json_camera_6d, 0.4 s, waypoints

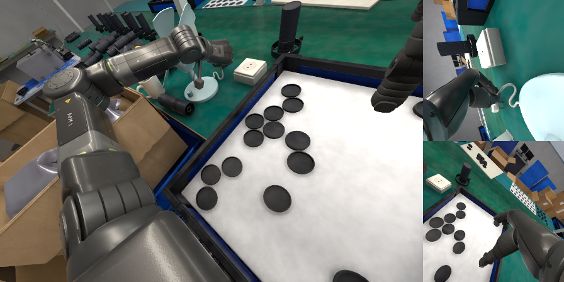R 160 -75 109, 28 50 82, 64 -73 23, 96, tips 15 -12 123, 21 106 124, 4 106 125, -13 107 122, -28 104 102. L 42 -314 578, 4 -26 96, -99 11 7, 0, tips 16 -38 126, 24 -49 125, 5 -49 126, -10 -43 56, -22 -42 51. Camera 375, -28 -50 -82
{"right": {"position": [0.160, -0.075, 0.109], "rotation": [-0.713, -0.462, 0.527, 0.641, -0.734, 0.225], "gripper": 0.096, "thumb": [0.015, -0.012, 0.123], "index": [0.021, 0.106, 0.124], "middle": [0.004, 0.106, 0.125], "ring": [-0.013, 0.107, 0.122], "little": [-0.028, 0.104, 0.102]}, "left": {"position": [0.042, -0.314, 0.578], "rotation": [0.127, 0.959, 0.254, -0.991, 0.113, 0.072], "gripper": 0.000, "thumb": [0.016, -0.038, 0.126], "index": [0.024, -0.049, 0.125], "middle": [0.005, -0.049, 0.126], "ring": [-0.010, -0.043, 0.056], "little": [-0.022, -0.042, 0.051]}}

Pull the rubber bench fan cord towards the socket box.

{"right": {"position": [0.161, -0.075, 0.108], "rotation": [-0.714, -0.460, 0.527, 0.640, -0.735, 0.225], "gripper": 0.096, "thumb": [0.015, -0.012, 0.123], "index": [0.021, 0.106, 0.124], "middle": [0.004, 0.106, 0.125], "ring": [-0.013, 0.107, 0.122], "little": [-0.028, 0.104, 0.102]}, "left": {"position": [0.043, -0.314, 0.580], "rotation": [0.167, 0.951, 0.259, -0.984, 0.145, 0.100], "gripper": 0.000, "thumb": [0.017, -0.060, 0.118], "index": [0.022, -0.042, 0.122], "middle": [0.005, -0.041, 0.121], "ring": [-0.010, -0.043, 0.056], "little": [-0.021, -0.041, 0.052]}}
